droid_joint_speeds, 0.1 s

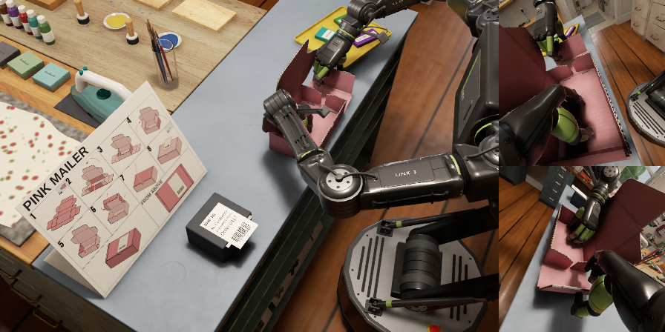R joints 59 67 -66 115 -91 47 163, 437 -195 915, 6 10 -99, 53 84 12, 28, tips 16 16 107, 16 77 107, 6 43 74, -10 41 66, -22 39 60. L joints 76 22 -86 77 108 -67 -40, 461 2 882, -20 7 -98, 2 100 7, 45, tips 15 -17 125, 21 -77 126, 4 -77 125, -13 -78 121, -28 -80 109. Torso joints 409. Base. Camera 341 942 1955, 18 -59 -79, -96 -28 -1

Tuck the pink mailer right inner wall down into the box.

[0.27, -0.24, -0.09, 0.04, -0.17, 0.16, 0.38, 0.71, 0.000, 0.000, 0.000, 0.000, 0.000, 0.000, 0.000, 0.000, 0.000, 0.000, 0.000, 0.000, 0.000, 0.000, 0.000, -0.01, 0.01, 0.00, 0.00, 0.00, 0.01, -0.01, 0.44, 0.000, 0.000, 0.000, 0.000, 0.000, 0.000, 0.000, 0.000, 0.000, 0.000, 0.000, 0.000, 0.000, 0.000, 0.000, 0.005, 0.000, -0.001, -0.01]
